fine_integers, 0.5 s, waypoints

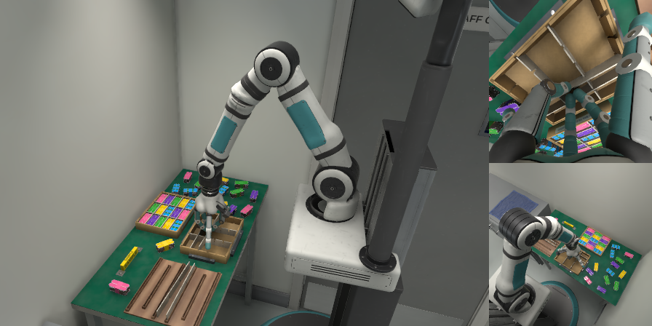R 453 -56 47, 1 2 -100, 100 -6 1, 8, tips 0 -11 146, 110 -36 132, 8 10 147, -7 10 146, -108 -35 133. Base. Camera 144 918 917, 17 -84 -51, -97 -22 4
45319,-5577,4720,-22807,-21559,-303,805,0,-1149,14641,10980,-3572,13204,784,959,14693,-729,978,14640,-10848,-3536,13318,0,0,0

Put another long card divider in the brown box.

44511,-1202,5082,-22851,-21601,-5,789,0,-1113,14645,11288,-3657,12943,743,953,14681,-756,965,14681,-11080,-3632,13089,-8,29,-1
